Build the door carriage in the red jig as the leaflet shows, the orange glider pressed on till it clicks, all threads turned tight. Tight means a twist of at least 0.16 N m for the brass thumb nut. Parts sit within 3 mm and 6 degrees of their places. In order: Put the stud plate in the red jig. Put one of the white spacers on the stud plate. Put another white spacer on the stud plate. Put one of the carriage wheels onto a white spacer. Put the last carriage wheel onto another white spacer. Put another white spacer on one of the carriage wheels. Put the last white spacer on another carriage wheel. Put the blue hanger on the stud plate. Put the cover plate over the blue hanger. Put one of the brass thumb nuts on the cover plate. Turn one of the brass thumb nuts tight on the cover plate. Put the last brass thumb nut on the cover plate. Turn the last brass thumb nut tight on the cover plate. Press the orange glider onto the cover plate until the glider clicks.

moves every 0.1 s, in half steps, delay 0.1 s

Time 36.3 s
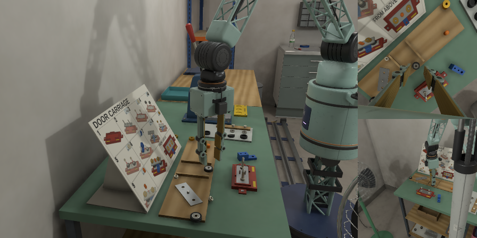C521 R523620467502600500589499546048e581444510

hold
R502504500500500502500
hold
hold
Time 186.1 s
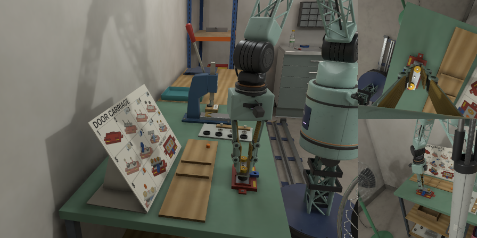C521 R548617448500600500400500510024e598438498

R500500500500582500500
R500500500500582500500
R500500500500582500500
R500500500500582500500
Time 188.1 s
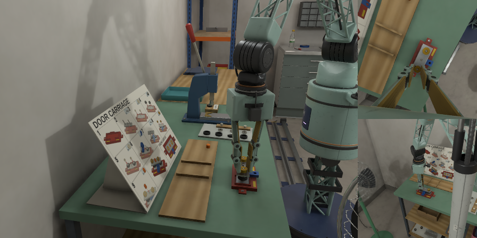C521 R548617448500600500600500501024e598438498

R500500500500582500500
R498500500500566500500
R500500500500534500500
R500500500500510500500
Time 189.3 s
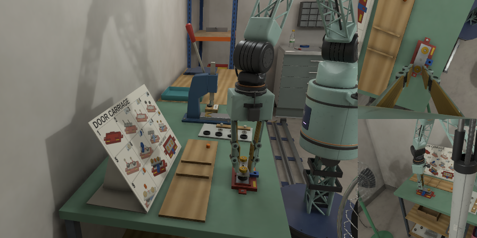C521 R548617448500600500600500509034e598438498

R500500500500418500500
R500500500500418500500
R500500500500418500500
R500500500500420500500
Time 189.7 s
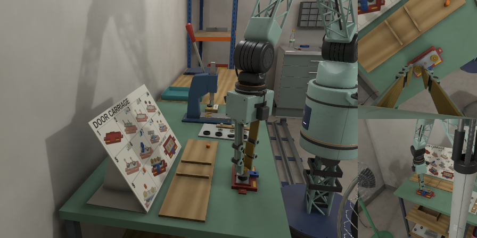C521 R548617448500600500576500565034e598438498

R500500500500420500500
R500500500500418500500
R500500500500418500500
R500500500500418500500
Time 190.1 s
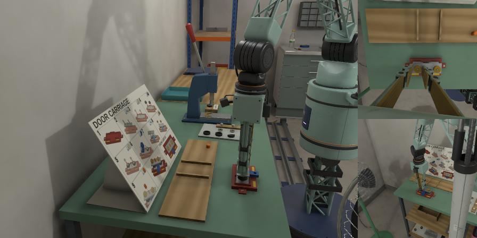C521 R548617448500600500526500597034e598438498

R500500500500418500500
R500500500500418500500
R500500500500420500500
R498500500500418500500
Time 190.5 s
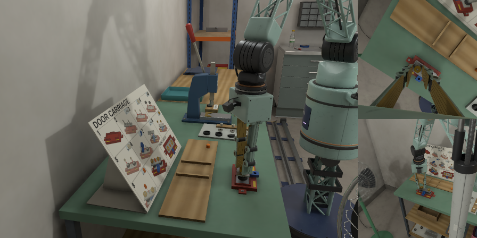C521 R548617448500600500466500594034e598438498

R498500500502418500500
R500500500502420500500
R502500500500420500500
R500500502500418500500
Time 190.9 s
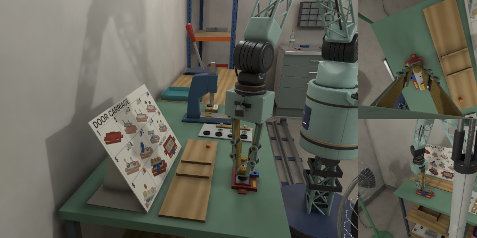C521 R548617448500600500419500558034e598438498

R500500500500418500500
R500500500500418500500
R500498500500418500500
R500498500500418500500
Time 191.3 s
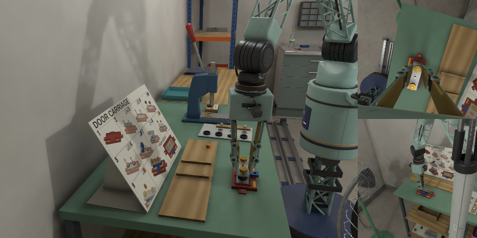C521 R548617448500600500400500501034e598438498

R500500500500420500500
R500502500500418500500
R500500500500418500500
R500500500500418500500
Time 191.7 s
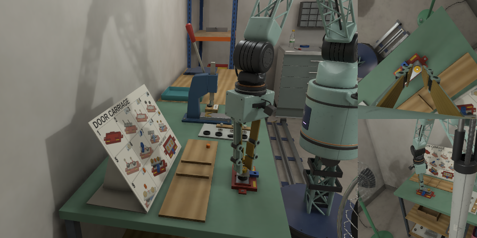C521 R548617448500600500417500444034e598438498

R500500500500420500500
R500500500500420500500
R500500500500418500500
R500500500500418500500
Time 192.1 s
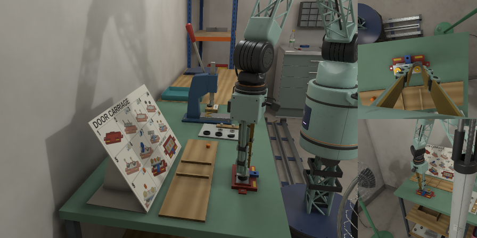C521 R548617448500600500463500407034e598438498

R500500500500438500467
R500500500500498500500
R500500500500556500500
R500500500500580500500
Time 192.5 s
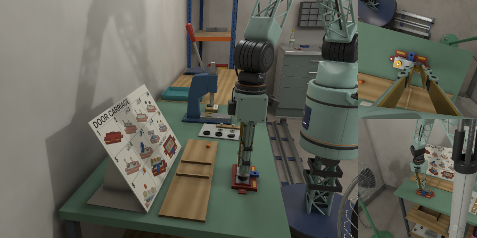C521 R548617448500600500485500401025e598438498

R500500500500584500500
R500500500500584500500
R500500500500582500500
R500500500500580500500
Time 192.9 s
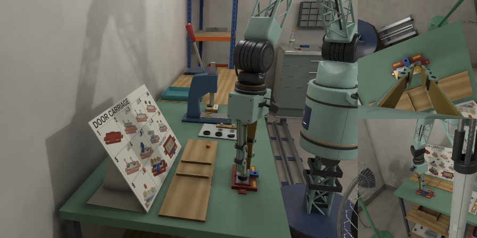C521 R548617448500600500431500428025e598438498

R500500500500580500500
R500500500500582500500
R500500500500582500500
R500500500500582500500
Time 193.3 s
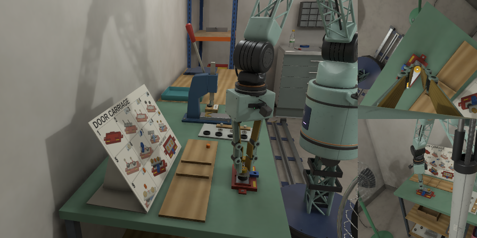C521 R548617448500600500402500480025e598438498

R500500500500582500500
R498500500500582500500
R498500500500582500500
R498500500500582500500
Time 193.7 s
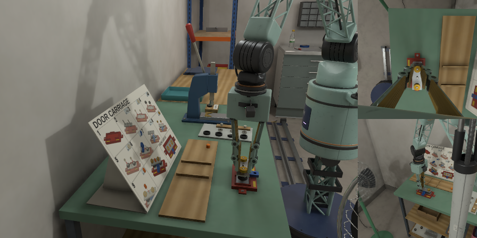C521 R548617448500600500408500539025e598438498

R500500500500582502500
R500500500500582502500
R498500500500582500500
R498500500500582500500
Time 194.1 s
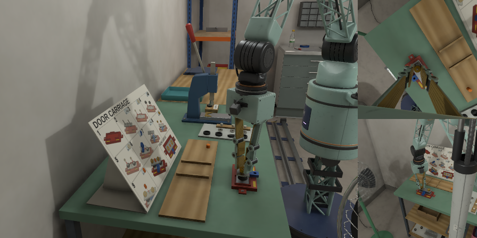C521 R548617448500600500447500585025e598438498

R498500500500580500500
R500500500500580502500
R498500500500582500500
R498500500500580500500
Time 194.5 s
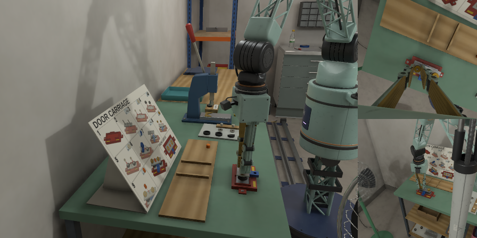C521 R548617448500600500503500600025e598438498

R500500500500490500500
hold
hold
hold
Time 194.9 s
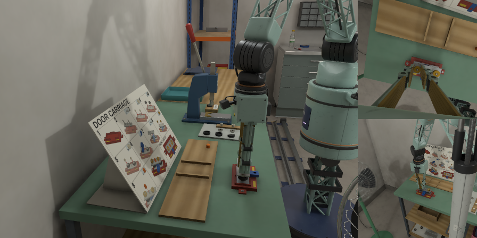C521 R548617448500600500507500600024e598438498

hold
R500500500500528500500
R500500500500556500500
R500500500500568500500
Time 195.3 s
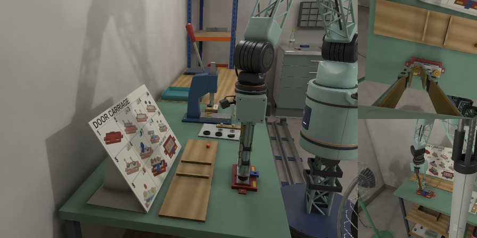C521 R548617448500600500520500598024e598438498

R500500500500570500500
R500500500500570500500
R500500500500570500500
R500500500498572500500
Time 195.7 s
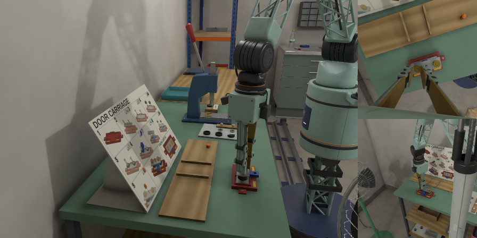C521 R548617448500600500564500576025e598438498

R500500500498566500500
R500500500500542500500
hold
hold
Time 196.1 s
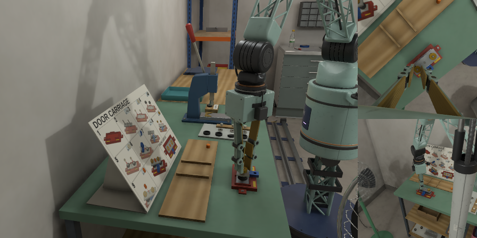C521 R548617448500600500588500548025e598438499

hold
R500500500500502500510
hold
hold
hold
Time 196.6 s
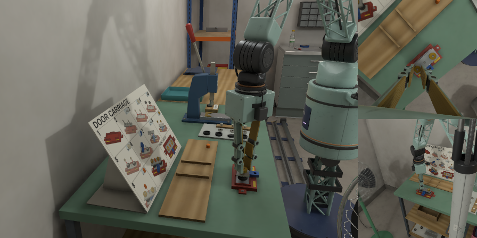C521 R548617448500600500588500548025e598438498

hold
hold
R500492500
R500480502
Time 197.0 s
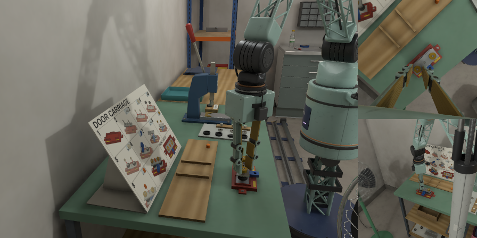C521 R548617448500600500588500547035e598438498

R493474518500502500500
R483478543500506500500
R474486570498512500497
R468494590498516500500
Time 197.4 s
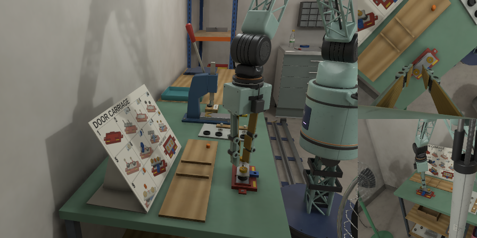C521 R546612454500600500590500544035e598435502

R464500602500518500500
R461500606502520498500
R461500606502522500500
R461500606502524500500
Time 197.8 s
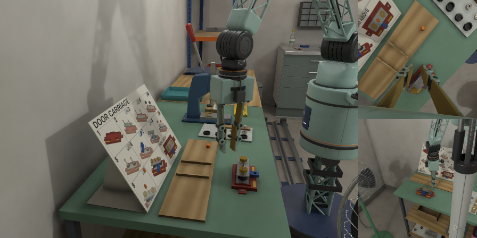C521 R538612475500600499595500531032e592430515

R461500604504522500500
R462500602504522500500
R464506596504520500500
R469514586504516500500
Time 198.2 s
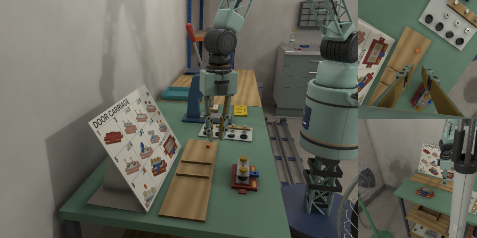C521 R530612497500600499599500515032e586428528

R476526565504510500500
R485536541504508500500
R493538522
R498532508502502502500
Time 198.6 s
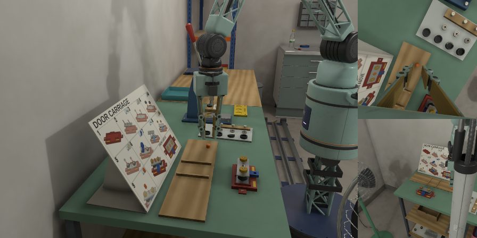C521 R526618510501600499600499507032e579430536

R498520502
hold
hold
hold
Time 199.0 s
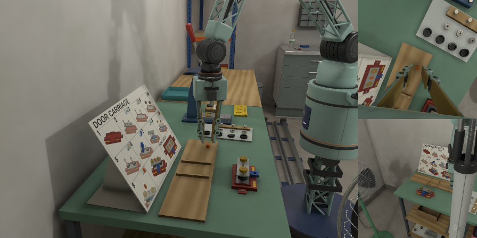C521 R525622510500600500600500507032e577433535

R500512500
R500524500
R500528500
R500520500
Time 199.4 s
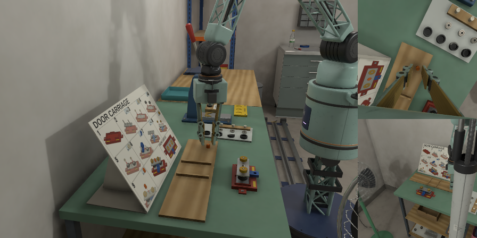C521 R525625510500600500600500507032e575435534

R500512498
hold
hold
R500500502500500500476
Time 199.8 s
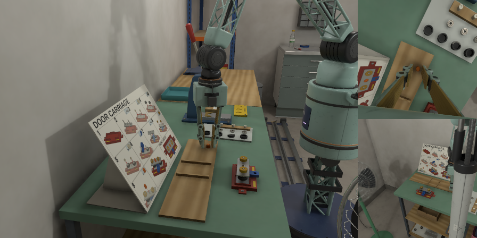C521 R526627510500600500600500507032e574437533

hold
hold
hold
hold
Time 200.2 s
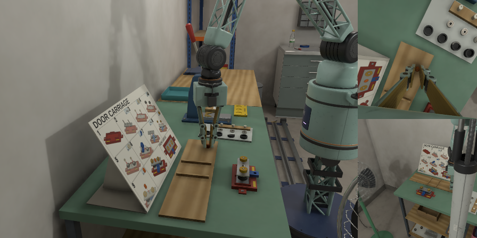C521 R525627510500600500600500507015e574437533

hold
R500498498
R502486498
R504472492
R516464469
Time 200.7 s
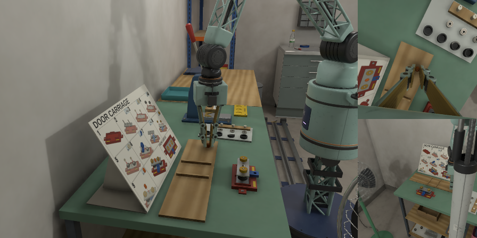C521 R526625510500600500600500507015e574436534

R526468440
R537472416
R544472403
R546472399
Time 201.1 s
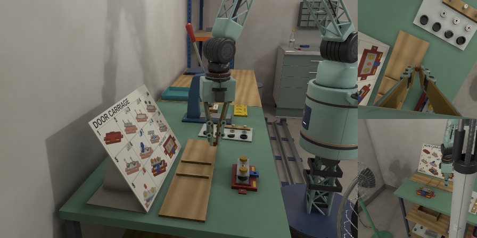C521 R532618497499600501600501507015e582432528

R546474399498502498500
R546476399
R546474399
R544476405
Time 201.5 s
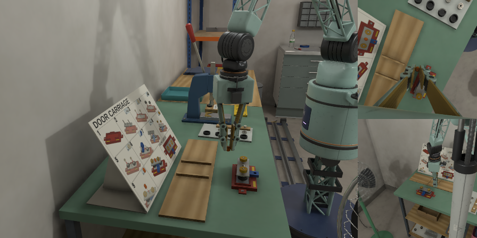C521 R541613475499600501600501506015e592430516

R541480414
R532498434
R521514455
R507524476
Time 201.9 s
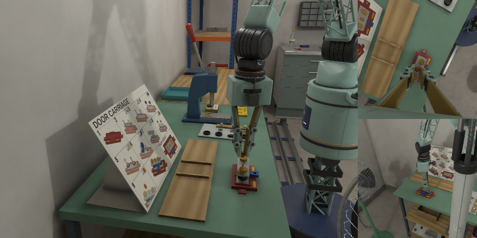C521 R549610458499600501600500506015e600430506

R502524494
hold
R500506502498502500500
hold
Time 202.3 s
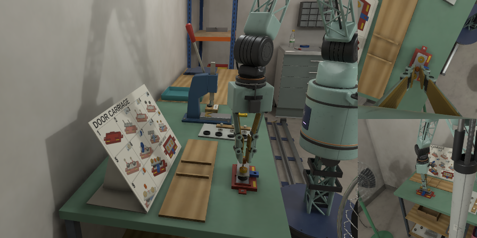C521 R550614457500600500600500506015e599433504

hold
hold
R500502500
R500506500
R500508500
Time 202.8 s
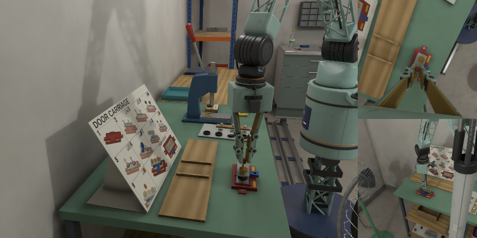C521 R550614457500600500600500505015e599433504

R498510500
R500510500
R500510500
R500500500
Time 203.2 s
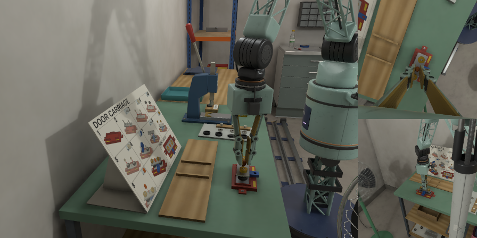C521 R550616457500600500600500505015e598434503

hold
hold
hold
hold
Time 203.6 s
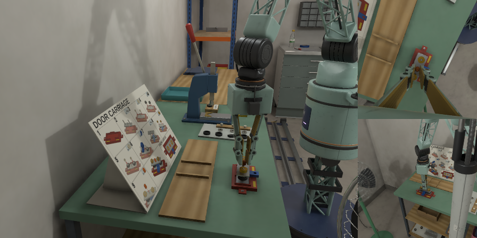C521 R550616457500600500600500505015e598434503

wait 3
R498502500
hold
R500502498
R502500498
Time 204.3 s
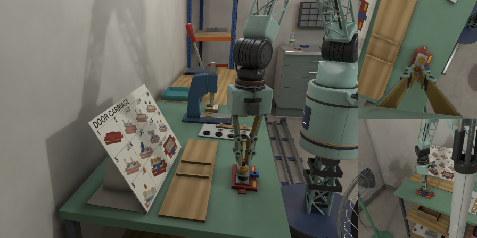C521 R550616457500600500600500505015e598434503

R504500500
hold
R502500502
R500500502
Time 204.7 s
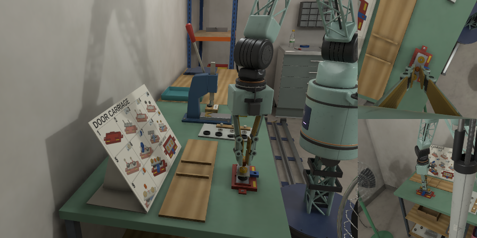C521 R550616457500600500600500505015e598434503

R498500502
hold
R498500500
R498502500
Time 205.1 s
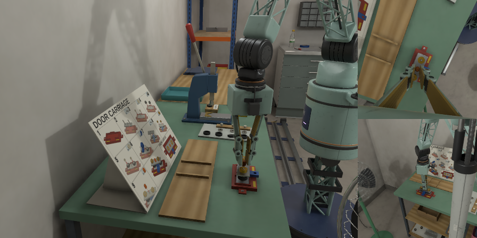C521 R550616457500600500600500505015e598434503

R500504498
hold
R502504500
R500506500
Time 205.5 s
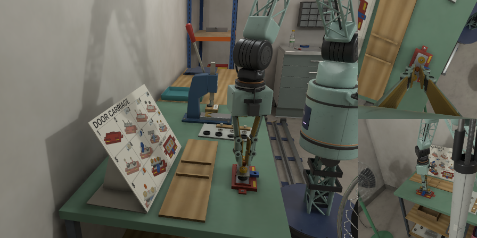C521 R550617457500600500600500505015e598435503

R500506500
R500504500
R500500500
hold
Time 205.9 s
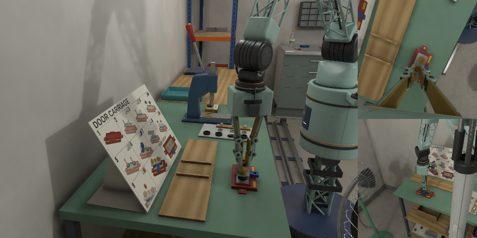C521 R550617457500600500600500505015e597435503

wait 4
R500504500
R500508500
R500512500
R500516500
R500518500
R500522500
hold
hold
